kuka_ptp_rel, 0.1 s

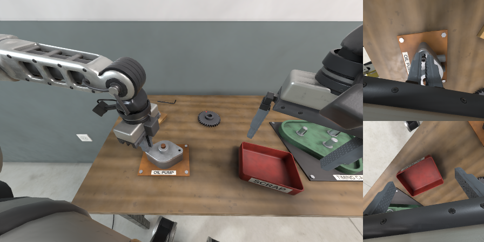R joints 120 40 -92 124 -61 92 -81, 308 -115 1017, 0 1 -100, 26 97 1, 110. L joints 112 59 -108 139 -82 82 166, 291 192 898, 0 0 -100, 100 -4 0, 9. Torso joints 333. Base. Head 19 44. Camera 118 26 1210, 68 23 -70, 32 -95 0

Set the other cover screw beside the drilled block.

L: PTP_REL {A1 0.72, A2 0.08, A3 0.76, A4 -0.23, A5 1.27, A6 0.71, A7 -0.55}
L: GRIP(0.0)
